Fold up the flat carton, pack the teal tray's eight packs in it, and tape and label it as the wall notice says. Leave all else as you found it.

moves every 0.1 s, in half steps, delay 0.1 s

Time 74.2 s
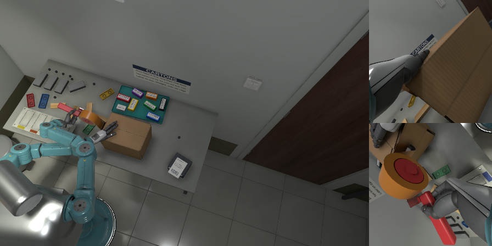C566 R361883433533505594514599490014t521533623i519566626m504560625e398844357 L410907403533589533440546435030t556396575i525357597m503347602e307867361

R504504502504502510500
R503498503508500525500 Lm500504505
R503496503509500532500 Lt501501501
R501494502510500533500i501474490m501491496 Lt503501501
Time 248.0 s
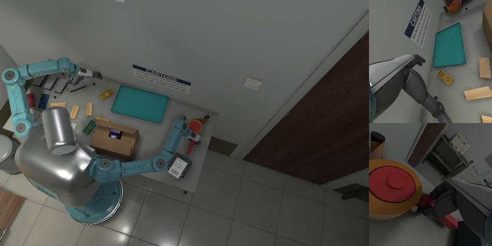C566 R546935408500600500593500464018t515529624i521563625m504563626e488882353 L373885487489599495408488462096t516537607i521370607m504370608e287840462

Rt503529488i499482493m500490495
Rt503528489
R502496501499500497500i500482493m500490496
R508484501488492493500
R515470501477484487500
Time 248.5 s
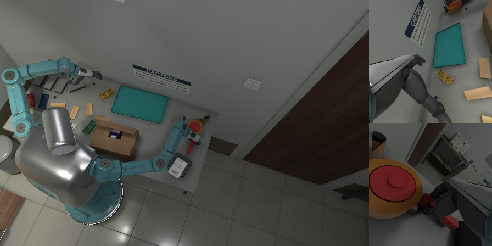C566 R547934408501600498593498464016t515531624i521562625m504562625e488881353 L374885487489599495408488462096t516537607i521370607m504370608e287840462

R516464502471480485500
R516464502471480485500
R518464502471480485500
R518462504471480485500
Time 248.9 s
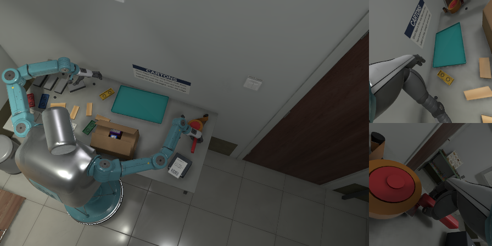C566 R551927408513597479596483480016t515531624i522562625m503562625e488879357 L373885487489599495408488462096t516537607i521370607m504370608e287840462

R514462507469478485500
R514462509469478485500
R513462511471480485500
R512464513471480485500
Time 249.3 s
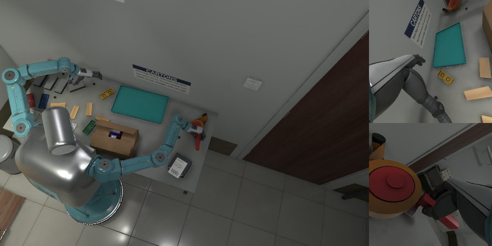C566 R554920408526589464596471498016t516531624i522562625m503562625e487877359 L374885487489599495408488462096t516537607i521370607m504370608e287840462

R510464514471478485500
R508464518471478485500
R508464520471480485500t501529489
R505466521471480485500
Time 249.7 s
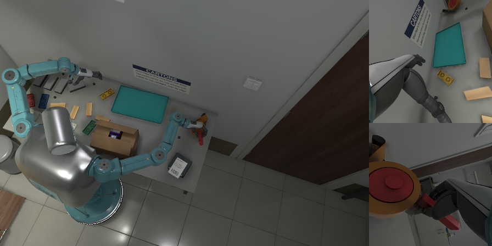C566 R557912411543576451590462520016t516530624i522561625m504561625e487875362 L374885487489599495408488462096t516537607i521370607m504370608e287840462

R505468521471480485500
R503470522471480485500
R502470524471480485500t501529488i499484494m501492497
R499472525471478485500
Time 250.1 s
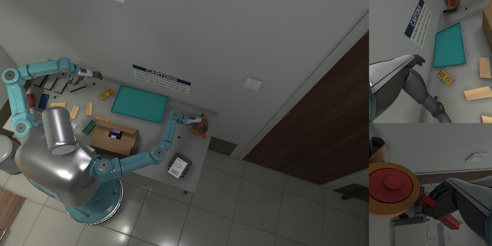C566 R559905415558559444581459541016t516530624i522561625m504561624e487874364 L374885487489599495408488462096t516537607i521370607m504370608e287840462

R497474526471478485500
R497476526471480485500e502486501
R496478528471480485500t500528489
R494478528471480485500
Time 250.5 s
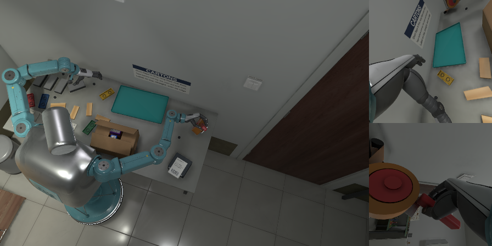C566 R559898422574536444567463564016t516530624i522561625m504561625e487872365 L374885487489599495408488462096t516537607i521370607m504370608e287840462

R492482529471478485500
R492484529471478485500
R490486528471480485500
R490484528473480486500
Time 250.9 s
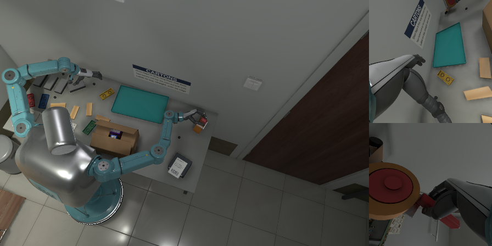C566 R558894427584518450554470579016t515530624i522561625m504561625e487872364 L374885487489599495408488462096t516537607i521370607m504370608e287840462

R491468524474482488500
R491446520480486491500
R494416511489492494500
R499394504
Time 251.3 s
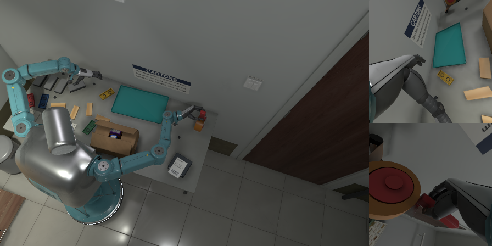C566 R557887433591502459540482590016t515530624i522561625m504562625e489869363 L374885487489599495408488462096t516537607i521370607m504370608e287840462

R500384500e511448487
R500392500500500500500e507450492
R498432499
R498474499
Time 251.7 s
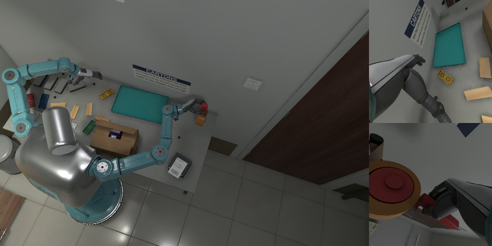C566 R557864434592500460539482590016t515530624i522561625m504562625e491859360 L374885487489599495408488462096t516537607i521370607m504370608e287840462

hold
hold
hold
Lt517488507i501498499m500498500
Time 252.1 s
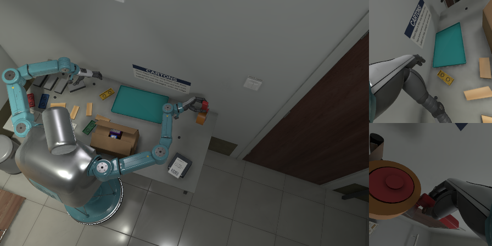C566 R557861434592500460539482590016t515530624i522561625m504562625e491858360 L374885487489599495408488462096t516537607i521370607m504370608e287840462

Lt547461510i503493496m500494501
Lt564428498i504490493m500484498
R500498500 Lt550403475i505489491m500480493
Lt506399460m500488496
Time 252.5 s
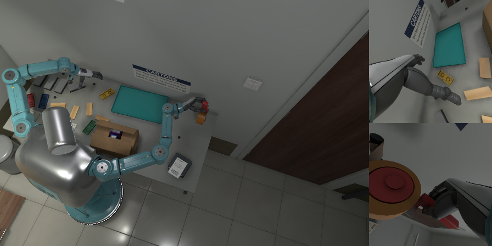C566 R557861434592500460539482590016t515530624i522561625m504562625e491858360 L374885487489599495408488462096t572488613i524362602m504357607e287840462

Lt478425465
Lt470459482m501499500
Lt481485494m501498499
R498496499 Lt490496500m500498498
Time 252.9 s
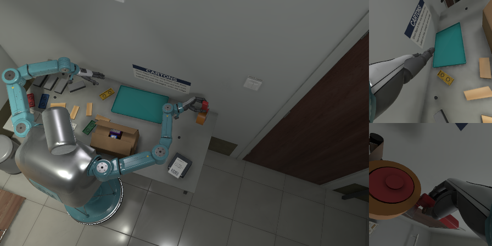C566 R557861434592500460539482590016t515530624i522561625m504562625e491858360 L374885487489599495408488462033t565401574i527357597m504349604e287840462

R498484499e496522499 L499488497t496498500m500499499e502528505
R498466499e487538502 L499470497e510546508
R499456497e476536506 L498460499e516544504
R499460497e471526511 L498462499e522534499
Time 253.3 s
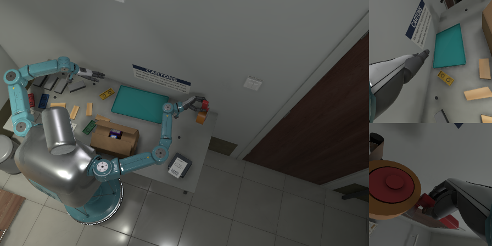C566 R556858434592500461539483590016t515530624i522561625m504562625e490862360 L374882486489599495408488462029t556396574i527357597m504347602e288845463

R501476498e469528516 L499476502e524536498
R501494503e475536516 L501494504e522540497
Re486526510 Le513528500
hold
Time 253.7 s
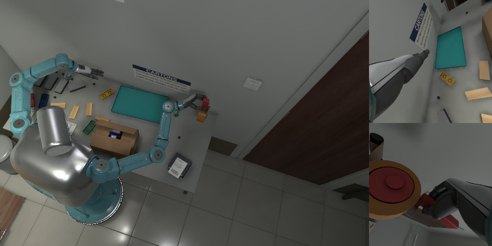C566 R557853434592500460539483590016t515530624i522561625m504562625e484869363 L373876487489599495408488461029t556396574i527357597m504346602e292852462

hold
hold
B498500501
R500498500 B492500506
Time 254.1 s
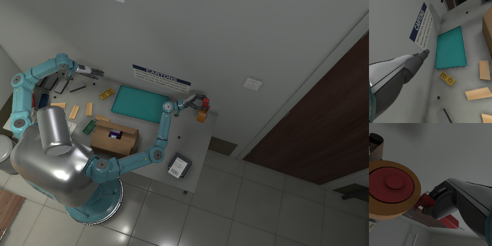C566 R557853434592500460539482590016t515530624i522561625m504562625e483870363 L374876487489599495408488462029t556396574i527357597m504346602e293854463

B481500514
Rt500527489i498485494m500492497 B468501522
B457501530
B449500536
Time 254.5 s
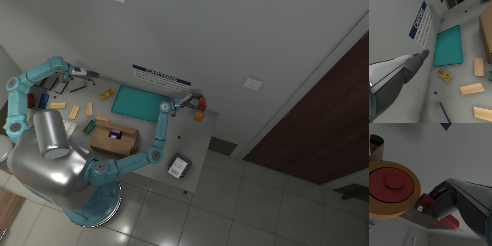C566 R550853435593500464536483592016t515530624i522561625m504562625e479870361 L365877481489599495410488458029t556396574i527357597m504346602e285854453

B443500541
Rt500528489i500483494 B439500544
B437500545
B438499545
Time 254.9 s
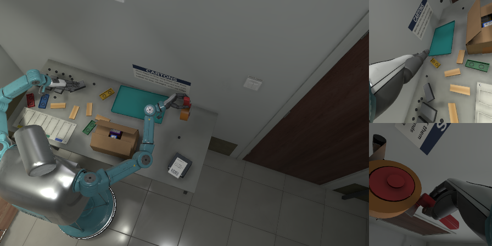C566 R526853436597500476524482595016t515531624i521562625m504562625e465870354 L336876459490599494416488447029t556396574i527357597m504346602e261854422

B441499543
B446500539
Rt500526490i499484494 B454501533
B463501526
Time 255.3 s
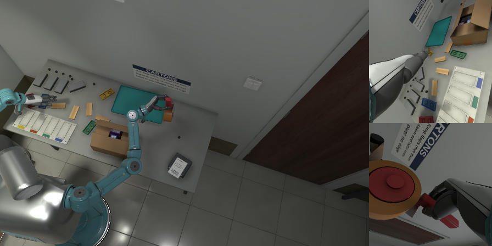C566 R500853433599500489511482598016t515531624i522562625m504562625e451870345 L310876431491599492424488437029t556396574i527357597m504346602e240854385

B474500519
B486500511
hold
L500502503
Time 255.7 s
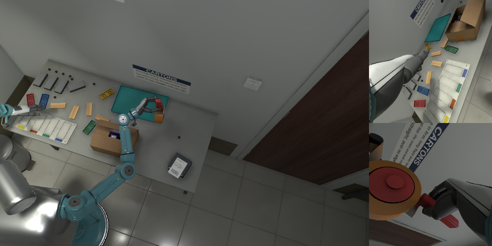C566 R489853431600500495505482598016t515531624i522562625m504562625e445870340 L299876417491599492428488432029t556396574i527357597m504346602e232854366

hold
hold
hold
hold
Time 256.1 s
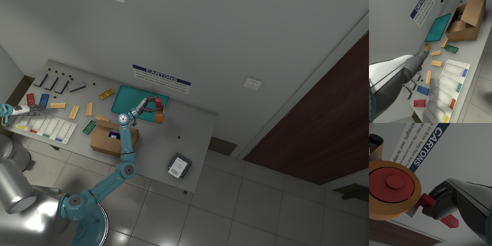C566 R489853432600500495505482598016t515531624i522562625m504562625e445870340 L299876417491599492428488432029t556396574i527357597m504346602e232854367

hold
hold
R456496515491494492500 L536518492507504492500
R412494532479488485500 L573536486513506485500
R390492540475484484500 L590544485516508482500
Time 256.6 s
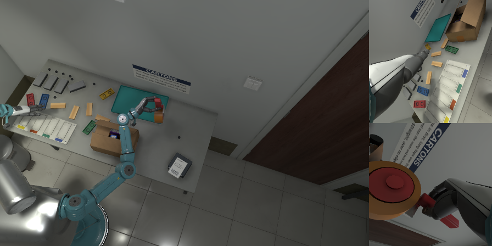C566 R486853433600498496503485599016t515531624i522562625m504562625e444870341 L302877417493600494427490432029t556396574i527357597m504346602e232855367

R391486535475482484500 L590540487517508480500
R393480527475482486500 L591540486515508479500
R394474522475480489500 L590538487515508479500
R392472518475478492500e480482523 L591538489518508479500
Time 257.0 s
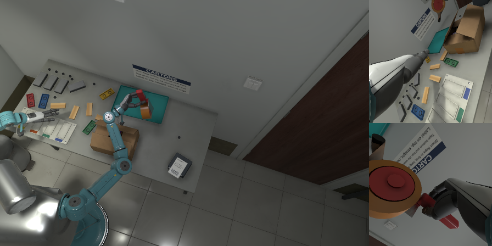C566 R463850441599487510490504599016t515531624i522562625m504562625e438870346 L321887414507600505423508437029t556396574i527357597m504346602e237864368

R392466513475478495500e480476523 L593536490518506479500
R391464507477476496500e479478521 L593536490515504479500
R391466504479472497500e477478520 L592534492515502479500
R392470500479470497500 L593532490514500480500
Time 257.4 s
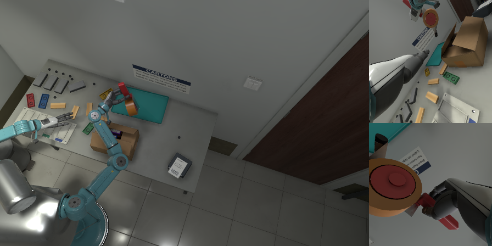C566 R439844444595486529474521594016t516531624i522562625m504562625e433866351 L342894413522596516423527442029t556396574i527357597m504346602e246874369

R392472497480470496500t499526489i498482493 L594530488513498485500
R390478496481468494500 L597528485509492489500
R389486494482468493500 L598526484506486490500
R392494491484466491500 L598524481505482494500e597538488
